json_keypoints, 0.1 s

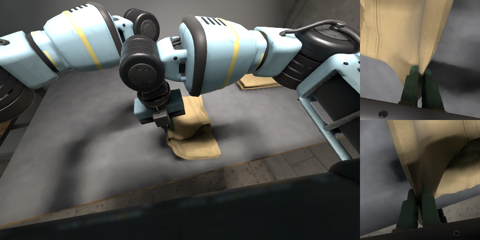R 415 -9 914, -1 -15 -99, 3 -99 15, 8. L 592 -4 910, 1 -15 -99, -3 99 -15, 7. Base. Head -9 54. Camera 205 -11 1242, 58 -9 -81, -15 -99 0
{"right": {"points": [416.1, 8.5, 1032.2, 415.1, 4.3, 911.5, 415.8, -23.1, 915.6]}, "left": {"points": [590.8, 14.4, 1028.2, 591.3, 9.3, 907.6, 592.1, -17.5, 911.8]}, "base": [0.0, 0.0, 0.000], "head": [-0.151, 0.949]}

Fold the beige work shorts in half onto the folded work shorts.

{"right": {"points": [416.3, 8.6, 1044.2, 415.2, 2.6, 923.7, 415.8, -21.4, 927.4]}, "left": {"points": [590.7, 14.5, 1040.2, 591.3, 7.8, 919.8, 592.0, -16.0, 923.5]}, "base": [0.0, 0.2, 0.000], "head": [-0.150, 0.950]}
